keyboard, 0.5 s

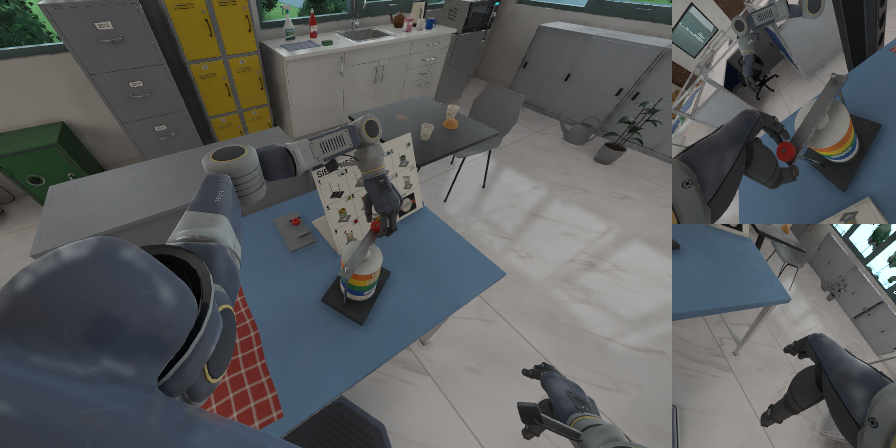R 391 609 65, 0 100 0, 50 0 87, 96, tips 15 -12 123, 21 102 125, 4 107 125, -12 107 122, -28 105 102. L 107 492 435, 0 100 0, -51 0 86, 41, tips 15 -19 125, 23 -75 125, 6 -75 125, -10 -41 64, -21 -39 58. Base. Head 30 48. Camera 1511, 0 75 67, 100 0 0

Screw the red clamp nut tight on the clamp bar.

L> d1 q7 x1 little 0 0 1
